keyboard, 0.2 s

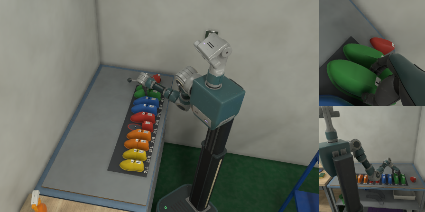R 9 1445 1696, 15 99 -1, 15 -1 99, 38, tips 15 20 124, 23 74 125, 6 72 124, -10 43 56, -22 41 51. Base. Camera 1519, 5 68 73, 100 -7 0

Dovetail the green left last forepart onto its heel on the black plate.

> f7 x15
